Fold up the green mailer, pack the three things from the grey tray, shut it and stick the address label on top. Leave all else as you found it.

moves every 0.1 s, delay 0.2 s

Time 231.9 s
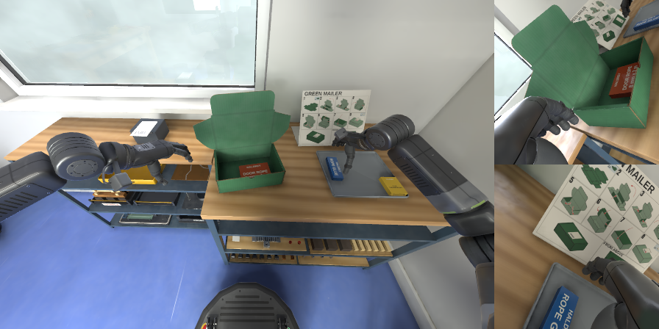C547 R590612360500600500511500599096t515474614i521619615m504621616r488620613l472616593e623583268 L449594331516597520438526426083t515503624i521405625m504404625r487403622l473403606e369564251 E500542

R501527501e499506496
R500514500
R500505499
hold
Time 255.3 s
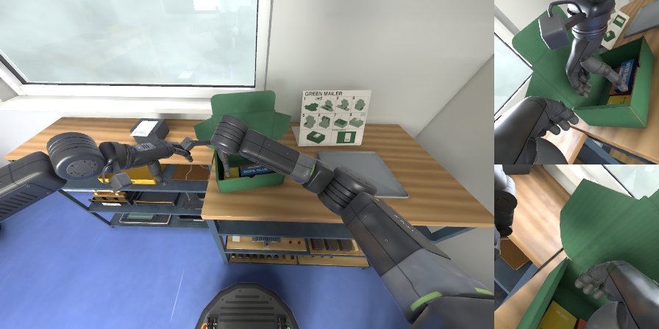C547 R484605350500600500482500598086t516496624i521597625m505597625r487597622l472598606e561581304 L449594331516597520438526426083t515503624i521405625m504404625r487403622l473403606e370564251 E500542

hold
R508487500508498502500t499506500i500494500m499494500r500495500 L499496505499494495500t500493500i500506500m500505500r500506500l500505502
R515476500515497505500t499511500i500488500m499488500r500489500l500495502 L496495511499488490500t500488500i500512500m500511500r500511500l500510503
R520471500518496506500t500512500i500488500m500488500r500488500 L495495514498485488500t500487500i500513500m500512500r500512500l500510503
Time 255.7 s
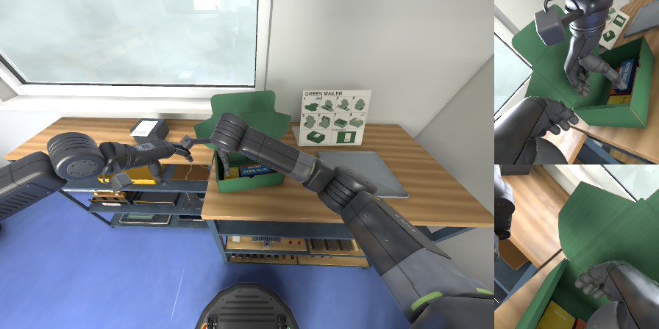C547 R486601351498600507481493598079t515499625i521594625m504594625r487595622l472598606e563581304 L449594333519596520444528422077t515499624i521408625m504407625r487407622l473405607e370564251 E500542

R520473499518496506500t500511500i500488500m500488500r500488500l500492503 L495495513498484489500t500488500i500512500m500512500r500512500l500509501
R519473500518496506500t500511500i500495500m500495500r500490500l500489502 L495494514498484489500t500496500i500502500m500501500r500507500l500506500
R519473500518496506500t500503500i500495500m500495500r500495500 L495495514498485489500t501486499i500507500m500503500r500506500l500506500
R519472500518497506500t500503500i500496500m500496500r500497500l500494500e530499492 L495495514498485489500t500498500i500503500m500504500l500503500e500501501
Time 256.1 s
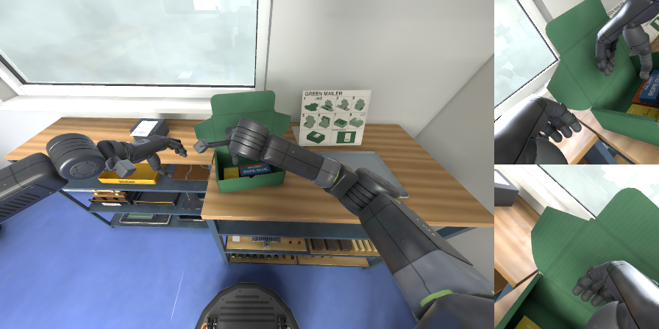C547 R492591352490595529478470593054t515512625i521581625m504581625r487581622l472589609e576582302 L447592338529593523465532412053t515487624i521420625m504418625r487419622l473416609e370565250 E500542

R519473500518497506500t500498500i500499500m500499500l500496500 L495495513498484489500t500496500m500503500l500502500
R519473500518496506500t500505500i500498500m500499500 L496494513499484489500t501486498i500509499m500507499
R519474501518496506500t500501500m500499500r500499500 L496495513498485488500t500501500i500499500m500502500
R519474501518496506500t500503500i500498500m500499500 L495495513498485488500i500498500
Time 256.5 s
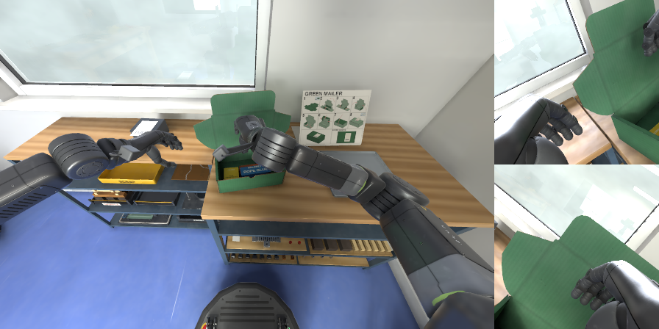C547 R500580353480583551477445580050t515514625i521579625m504579625r487579622l472581609e589583297 L445590345538588527490533406042t515480624i521425625m504422625r487422622l473420609e370566251 E500542

R519474501518496506500t500509499i500494500m500496500 L495496513498484489500
R519474501518496506500t500502500i500499500m500499500 L496495513498484489500
R519474502519497506500t500499500i500501500e523504483 L496495514498484489500
R517474506519497506500 L496495513498485489500
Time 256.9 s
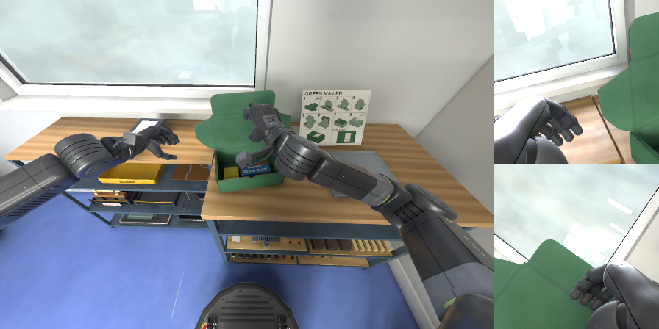C547 R507569354470566569478425562039t515521624i521574625m504576625r487578622l472580609e599585291 L443588351546582534517530406045t515483624i521423625m504423625r487422622l473420609e372569253 E500542

R514475511518496506500 L496495513499485489500
R505479523515497505500 L495495513498484489500
R496484534511498503500 L495496513498484489500
R489491535506499502500 L496495514498485489500
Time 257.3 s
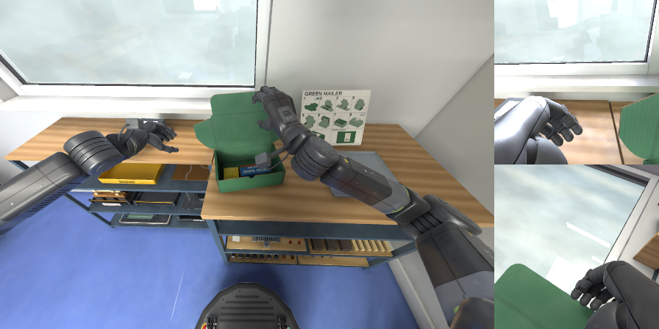C547 R511558361463544582482410540045t515517624i521577625m504577625r487578622l472580609e603587287 L440587357550575543541522412045t515483624i521423625m504423625r487422622l473420609e374574257 E500542

R489496528 L496496514498485488500
R493498515 L496494513498484488500
L497495511498484489500e510508514
R501499499 L497494512499485489500
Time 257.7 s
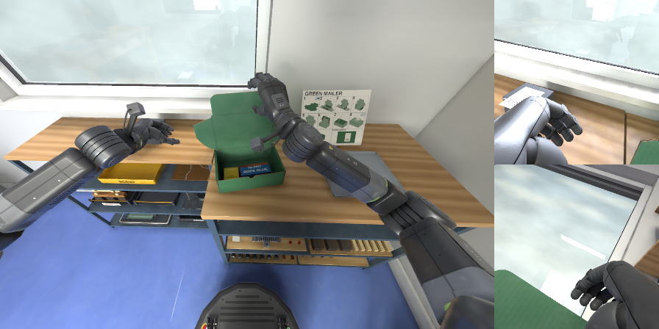C547 R507556372461539583483408536045t515517624i521577625m504577625r487578622l472580609e596588290 L439585363552568552563511423045t515483624i521423625m504423625r487422622l473420609e378578262 E500542

L497495512499486490500
L499497508499491494500
L500498503499496498500
hold
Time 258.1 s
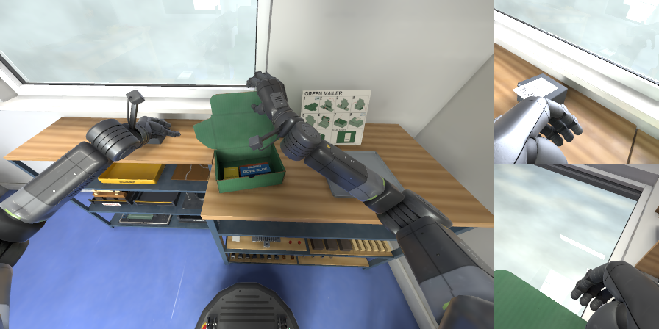C547 R507556372461539583484408536045t515517624i521577625m504577625r487578622l472580609e596588291 L437583368551562560577500436045t515483624i521423625m504423625r487422622l473420609e382581268 E500542

hold
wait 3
L502498499
hold
hold
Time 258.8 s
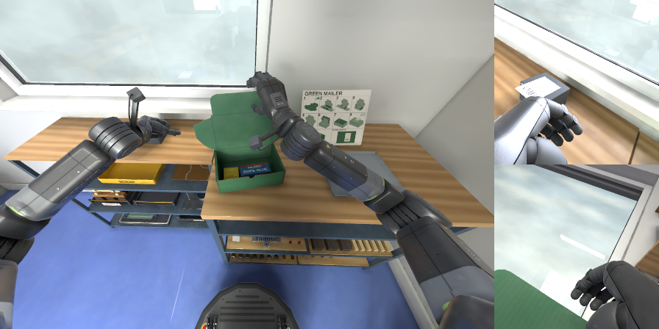C547 R507556372461539583484408536045t515517624i521577625m504577625r487578622l472580609e596588291 L437583368550562560577499436045t515483624i521423625m504423625r487422622l473420609e383581268 E500542

hold
R498503502500507500500e490504503
R496508505500513500500
R496512504500510500500
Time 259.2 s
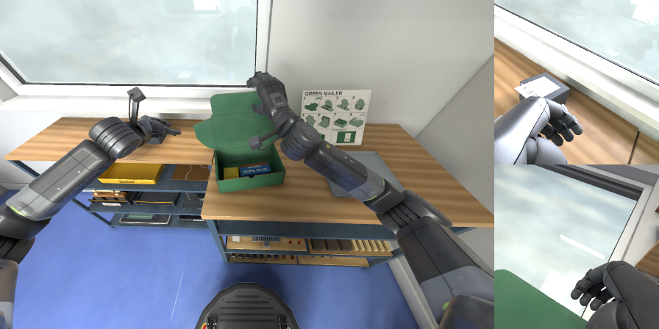C547 R507556373464539585485408536045t515517624i521577625m504577625r487578622l472580609e594589291 L437583368550562560577500436045t515483624i521423625m504423625r487422622l473420609e383581268 E500542

R499513501501504500500
R502509500502501501500
R502506499504500502500
R501503495510500504500
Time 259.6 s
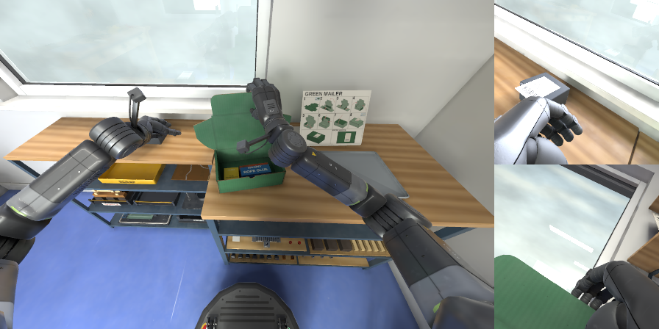C547 R506561374472538588488408536046t515517624i521578625m504577625r487578622l472580609e590594290 L437584368550562560577499436045t515483624i521423625m504423625r487422622l473420609e383581268 E500542

R501504491516500505500e490530482
R502505489519500506500i500498500
R502506488519500506500
R502506488519500506500
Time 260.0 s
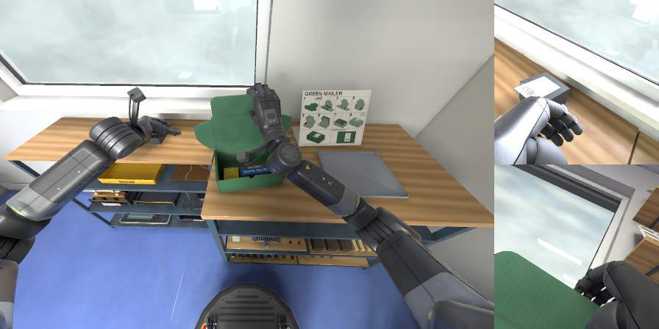C547 R506562372470519593494402518046t515516624i521579625m504577625r487578622l472581609e586604284 L437583368550562560577499436045t515483624i521423625m504423625r487422622l473420609e383581268 E500542

R502506488518500506500i500497500l501498500
R501507489516500505500i500496500
R501508489513499504500
R502511486504499501500i500495499
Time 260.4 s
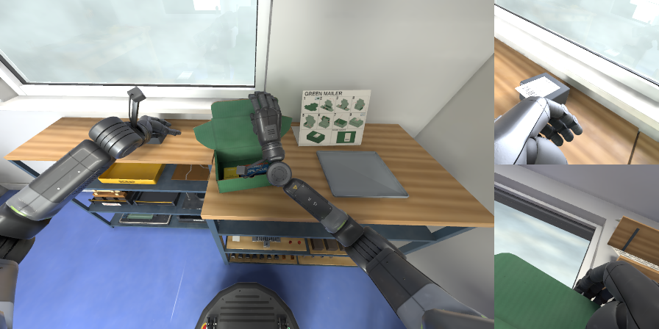C547 R507564368470494595502400494047t514516624i521579626m504577625r487578622l473582609e582612278 L437583369550562560577500436045t515483624i521423625m504423625r487422622l473420609e383581269 E500542

R503514483496500499500t502500500l500496500
R504518482490500498500i500493499
R503521484488499497500r500497499l500493501
R502524489487499496500t499500500i500489499l500493501
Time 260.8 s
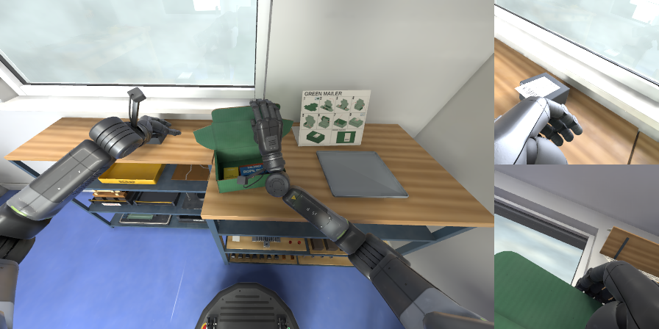C547 R508567361470494595502400494049t515516624i521582625m504578625r487580622l472585608e584615273 L437583369550562560577500436045t515483624i521423625m504423625r487422622l473420609e383581269 E500542

R501525495487499496500t499500500i500488499l500489502
R501522500487500497500i500489499l500491501
R501518502487500497500i500493500r500501501l500492501
R501517502487500497500
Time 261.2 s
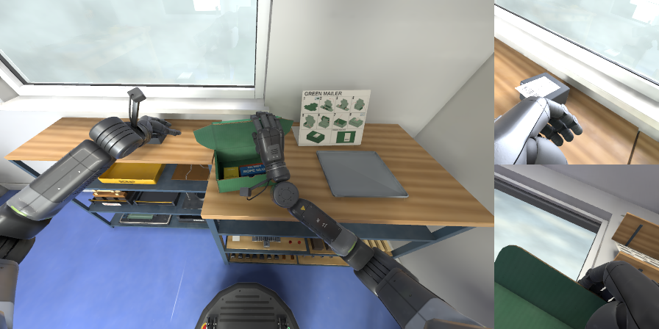C547 R509575357470512595496401511046t515516624i521576625m504577625r487577621l473578609e586618267 L437583369550562560577500436045t515483624i521423625m504423625r487422622l473420609e383581269 E500542

R501517503487500496500l500498500
R501517505487500496500
R500517508486500496500l500504500e511486513
R500515509486500496500m500497500l500505500e510485515
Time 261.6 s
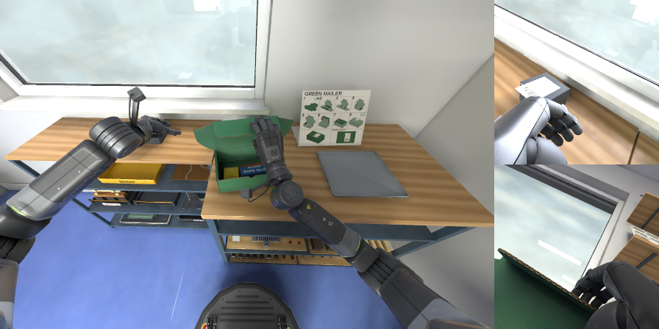C547 R509581358471529591491404527047t515516624i521577625m504580625r487578622l473574609e588617268 L437583369550562560577500436045t515483624i521423625m504423625r487422622l473420609e383581269 E500542

R500513509488499496500m500494499
R500508506492499497500i499496499m500494499
R501502502i499499500m500493499l500501500
R502491495i500501500
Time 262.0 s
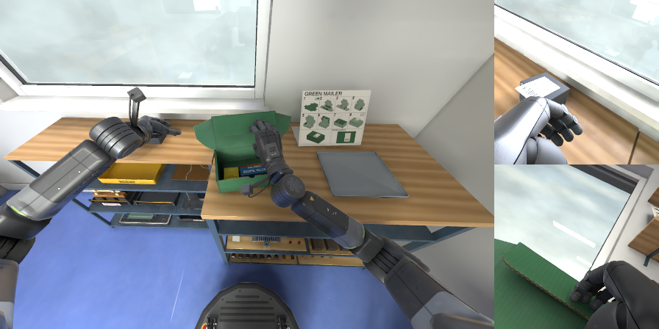C547 R508586361472543586487410541044t515516624i521571625m504580625r487578622l473579609e591612273 L437583369550562560577500436045t515483624i521423625m504423625r487422622l473420609e383581269 E500542

R502480490i500505501m500494500
R502469490i500505500
R502466493i500505500
R502475497m500499500
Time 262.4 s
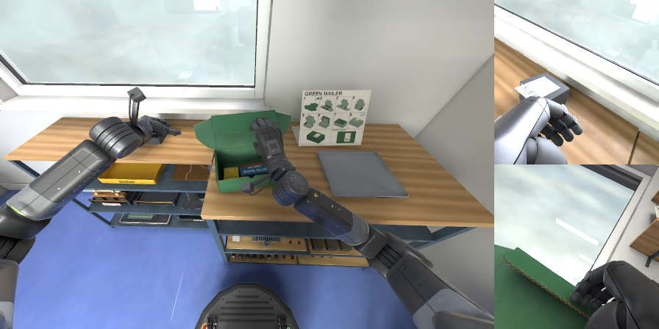C547 R509577358472544585486410542043t515516624i521575625m504574625r487578622l473580610e593609275 L437583369550562560577500436045t515483624i521423625m504423625r487422622l473420609e383581269 E500542

R501490498m500501500
hold
Rm501502500
hold
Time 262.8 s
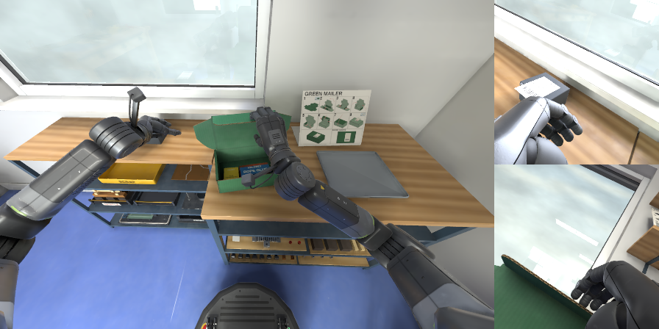C547 R509574357472544585486410542045t515516624i521577625m504575625r487578622l473580610e593607278 L437583368550562560577500436045t515483624i521423625m504423625r487422622l473420609e383581268 E500542

Rm500502500
R508496494497501504500m500501500e506497499 L509499506
R520492487492502509500 L521499518
R529489484488503512500 L523498519
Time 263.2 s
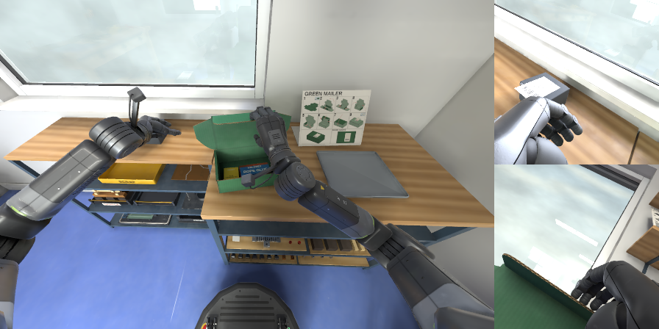C547 R510573356472545585488411543046t515516624i521577625m504577625r487578622l473580610e594606278 L438583369550562560577499436045t515483624i521423625m504423625r487422622l473420609e384581270 E500542

R532490485486503513500 L513498509
R531492491486503513500 L503498501501500500500
R531496498487503513500
R531499507486504513500e518490495
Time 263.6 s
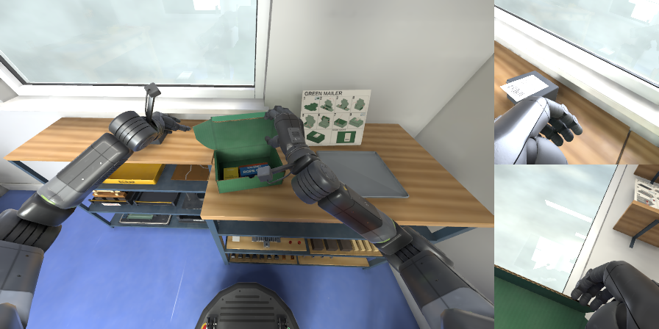C547 R521570351466554577505420559046t515516624i521577625m505577625r487578622l473580610e600604274 L444583374550562560577500436045t515483624i521423625m504423625r487422622l473420609e389583275 E500542

R532502515486504513500
R533504520487503513500
R533506523487503513500
R533506524486503513500
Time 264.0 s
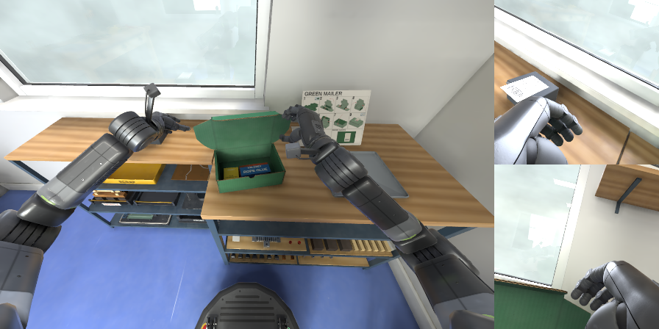C547 R534571356458561567522435573046t515516624i521577625m505577625r487578622l473580610e607600272 L444583375550562560577500436045t515483624i521423625m504423625r487422622l473420609e389583275 E500542

R533506525486504513500
R532507524487504513500
R532507525487503513500e508488502
R529507527487503513500e505488506
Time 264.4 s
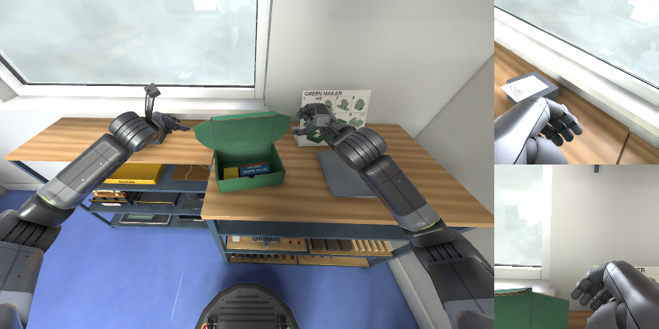C547 R547575366449565557536456582046t515516624i521577625m505577625r487578622l473580610e611597272 L444583375550562560577500436045t515483624i521423625m504423625r487422622l473420609e389583275 E500542

R525508529487503513500
R516510533487504513500
R505511539487504512500
R494511539488503511500
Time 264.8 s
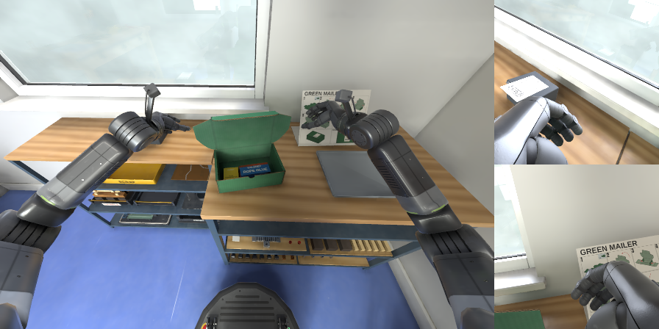C547 R557579381438564545547484587046t515516624i521577625m505577625r487578622l473580610e610593276 L444583374550562560577500436045t515483624i521423625m504423625r487422622l473420609e389583275 E500542

R488510536490502509500
R489507524494502506500
R493503510
R498499501500501500500
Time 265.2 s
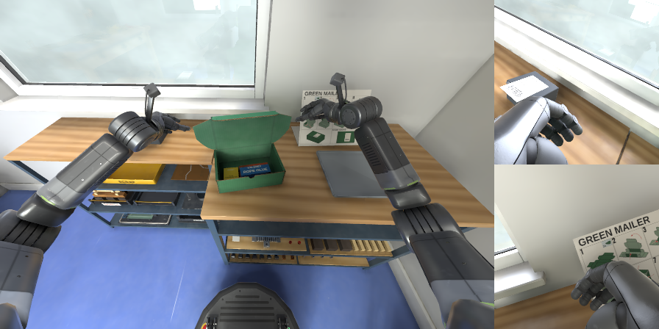C547 R553583392432562539550500587046t515516624i521577625m505577625r487578622l473580610e600590286 L444583374550562560577500436045t515483624i521423625m504423625r487422622l473420609e389583275 E500542

hold
hold
R500500499
hold
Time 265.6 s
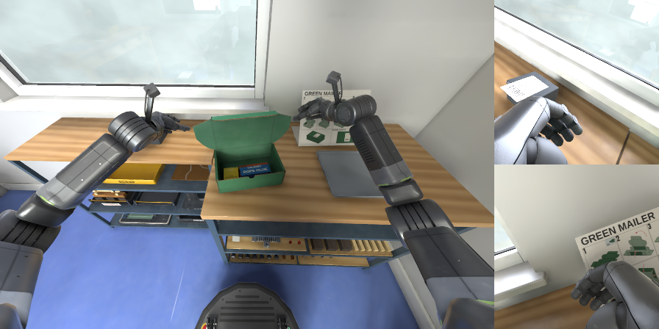C547 R553583393432562539550501586046t515516624i521577625m505577625r487578622l473580610e599590287 L444583374550562560577500436045t515483624i521423625m504423625r487422622l473420609e389583275 E500542

R500500499 L499500499
hold
L499499499
hold
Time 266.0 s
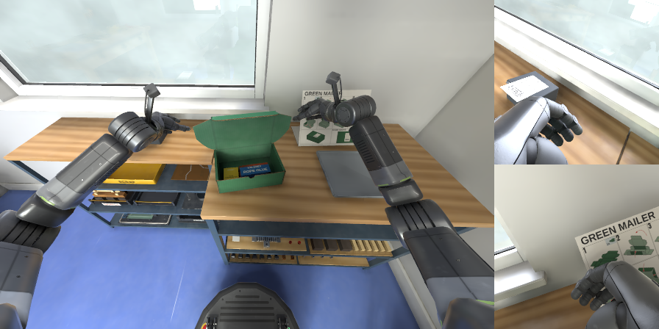C547 R553583393432562539550501586046t515516624i521577625m505577625r487578622l473580610e599590287 L443583374550562560577500436045t515483624i521423625m504423625r487422622l473420609e389583275 E500542

hold
R499499499501500501500 L501499499501500499500
R496500498504500505500 L505499499505500496500
R492500496507500510500 L509500498510500493500
R490501494509499513500 L512501497513500492500
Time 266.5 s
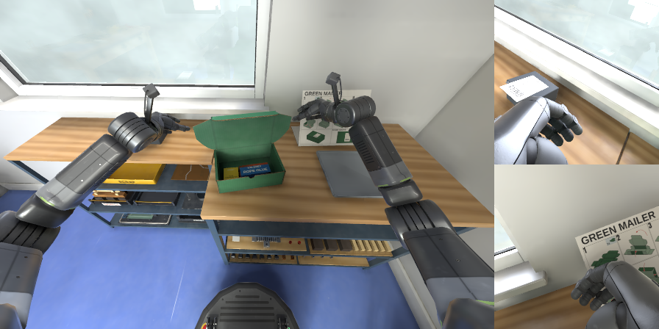C547 R552584393430559541550500586046t515516624i521577625m505577625r487578622l473580610e599592286 L444583374552559562577500436045t515483624i521423625m504423625r487422622l473420609e389584274 E500542

R490500494510499512500 L512501497514500492500
R491500494507500508500 L511500497509500494500e504512495
R493499494 L510500496e504505500
R495499491500502501500 L508498493501498500500e504503502
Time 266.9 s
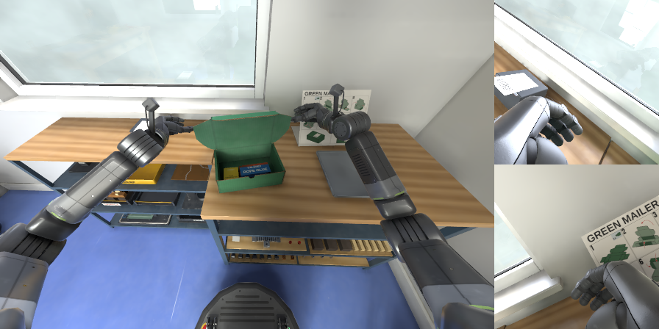C547 R548584391422543546550498587045t515517624i521577625m505577625r487578622l473580610e598599281 L449584374557543570577502436045t515483624i521423625m504423625r487422622l473420609e390591270 E500542

R496499487500504500500t501497500 L508500489500496500500t501503500
R497500483500505500500t502495500e502508491 L510500485500496500500t502505501
R496500481500505500500t503492501 L511500484500496500500t502508501
R493500481t504490501 L513500483500496500500t503510501
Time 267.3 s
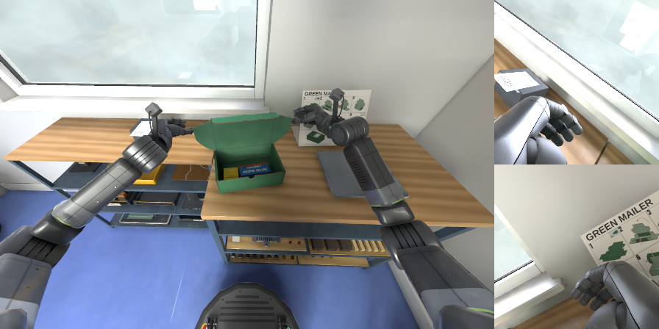C547 R548583387424542550554497584039t513523623i521577625m505577625r487578622l473580610e599602278 L450583370554542573580503439039t513477623i521423625m504423625r487422622l473420609e391592270 E500542

R490500481500502501500t505488501 L516501484t504511501
R489501481t505488501 L517501485t504511501
R488500483500499500500t503491501 L517501488499501500500
R486499485499495499500 L518500491499504501500
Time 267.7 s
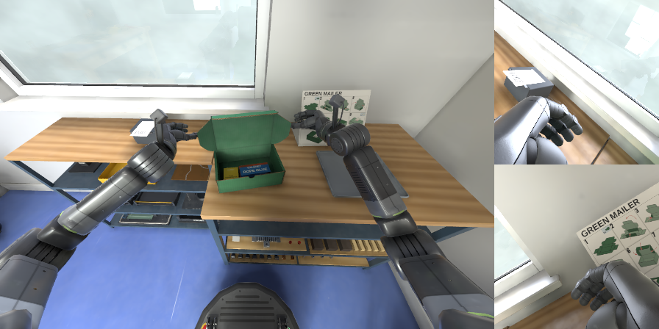C547 R545584379426541552557498582048t516514624i521577625m505577625r487578622l473580610e599606274 L456584364552542574581502442048t515486625i521423625m504423625r487422622l473420609e393595270 E500542

R485499488499491498500 L519499494499508502500e500496505
R485499493499488497500t501498500 L517498498498512502500t501502500
R485499497499485497500 L514499501497515502500
R487498499498483496500t501499500 L512498503497517503500t501501500
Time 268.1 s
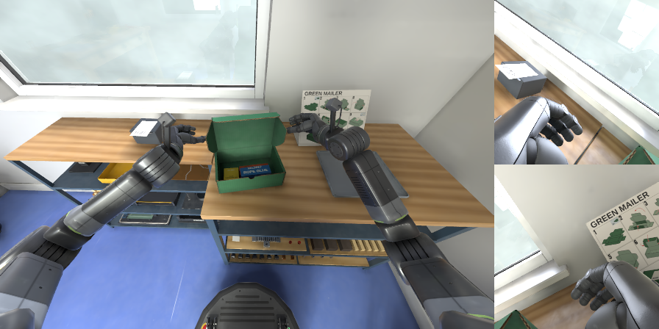C547 R539584375421544543547497588049t516513625i521577625m505577625r487578622l473580610e600604274 L462584362559544568575503434049t516487625i521423625m504423625r487422622l473420609e393594272 E500542

R489498500498482495500t500499500 L510498504497518504500
R490498502499482495500 L509498505497519504500t501501500
R491498502499481495500t500499500 L507498505498519504500t501501500
R492498503499481495500 L506498505498519505500
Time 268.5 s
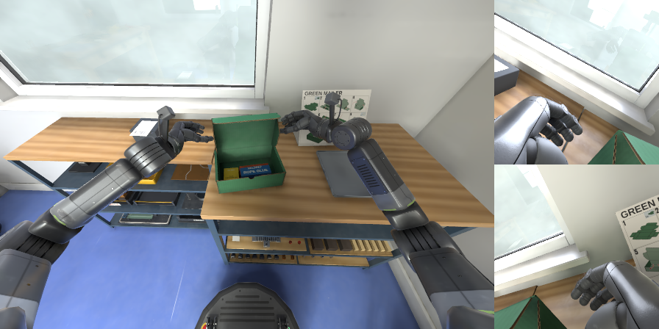C547 R534584375416550522523497597048t516515625i521577625m505577625r487578622l473580610e603597279 L467584363571550549555503417048t515485625i521423625m504423625r487422622l473420609e389588272 E500542

R493498503500481495500t500499500 L505497505498519505500t501501500e493477506
R493498502501481495500 L505498505498519505500
R494497502501481494500t500501500 L504498505498518505500t501500500
R494498502501481495500 L504498504499518505500
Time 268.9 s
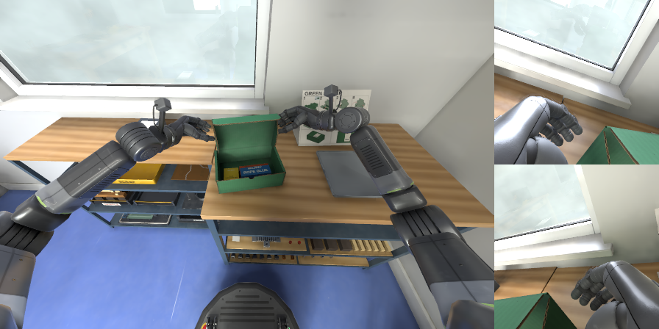C547 R531584375417556498496497600047t515515624i521577625m505577625r487578622l473580610e601591286 L470584365578557527530503405047t515485624i521423625m504423625r487422622l473420609e386580274 E500542

R493498502501482496500 L505498503499519504500
R493499501501482497500 L506499503500519503500t501499500
R494498501501482497500t501501500 L506498502500518502500
R497499500501488498500 L504498501500512501500
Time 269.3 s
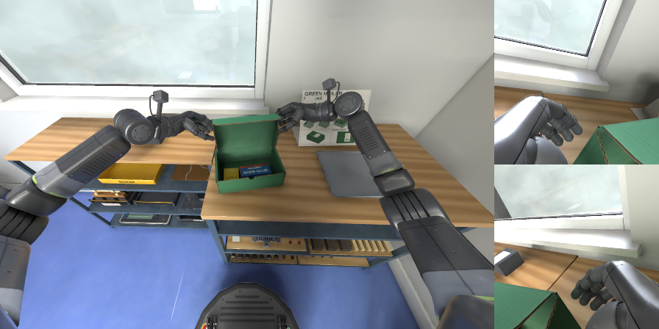C547 R529584376424561477469497595047t514515624i521577625m505577625r487578622l473580610e594584294 L472584366579561505504503400047t515485624i521423625m504423625r487422622l473420609e388575278 E500542

R499498499 L502498499t501499500
R500499498500500500500t502502500
Lt502499500
Lt502499500
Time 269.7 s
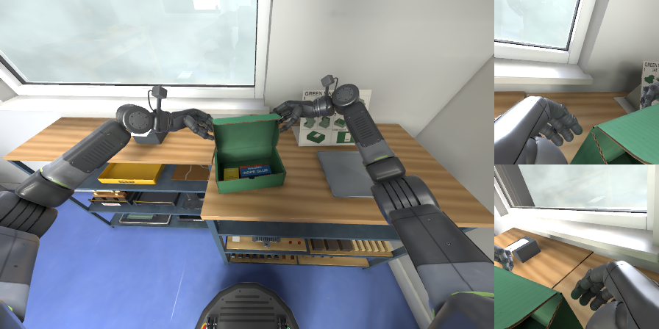C547 R528584375428562469459497591047t514515624i521577625m505577625r487578622l473580610e590581297 L473584366578562496493503400047t515484624i521423625m504423625r487422622l473420609e390575280 E500542

hold
R499499496502497500500 L502499499501502501500
R498499491505491500500t503502500 L503499497503505501500
R498500487509488501500 L504499496504508501500t502498501
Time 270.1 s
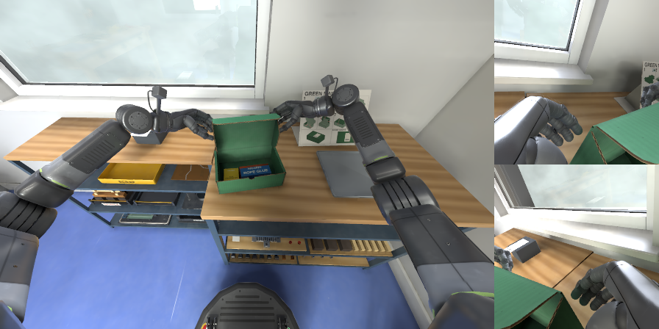C547 R528584375428562469457496590046t514516624i521577625m505577625r487578622l473580610e590581297 L473584366578562496492503400047t515484624i521423625m504423625r487422622l473420609e390575280 E500542

R498502485512487501500 L505500495504509501500
R498504485513489500500 L506501493506510502500
R499505485514492500500 L507502490510511503500
R500505486514495501500t501499500 L507503487513510504500
